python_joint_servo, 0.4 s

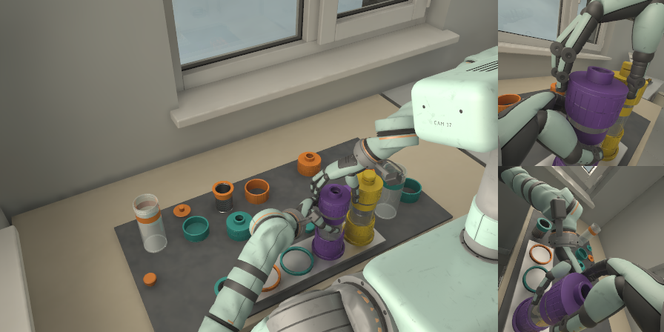R joints 105 60 -97 133 -131 50 -135, 368 -40 195, 1 0 -100, 60 80 0, 71, tips 13 -3 105, 18 81 105, 3 81 105. L joints 26 29 -37 120 68 -59 71, 370 -39 124, -30 -77 -56, -93 36 -1, 52, tips 13 -8 104, 17 -72 105, 3 -73 105. Torso joints 302. Base. Camera -180 427 886, 69 -33 -65, -45 -89 -3
right.servo_j([1.833, 1.046, -1.686, 2.327, -2.281, 0.866, -2.360])
right.gripper.move(0.071)
right.move_thumb(0.013, -0.003, 0.105)
right.move_index(0.018, 0.081, 0.105)
right.move_middle(0.003, 0.081, 0.105)
left.servo_j([0.452, 0.511, -0.652, 2.097, 1.191, -1.036, 1.243])
left.gripper.move(0.052)
left.move_thumb(0.013, -0.008, 0.104)
left.move_index(0.017, -0.072, 0.105)
left.move_middle(0.003, -0.073, 0.105)
torso.move(0.302)
base.move(0.000, 0.000, 0.000)

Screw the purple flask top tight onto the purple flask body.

right.servo_j([1.830, 1.046, -1.688, 2.316, -2.256, 0.853, -2.377])
right.gripper.move(0.061)
right.move_thumb(0.013, 0.002, 0.105)
right.move_index(0.018, 0.079, 0.105)
right.move_middle(0.003, 0.073, 0.105)
left.gripper.move(0.037)
left.move_thumb(0.014, -0.025, 0.102)
left.move_index(0.017, -0.060, 0.104)
left.move_middle(0.003, -0.068, 0.105)
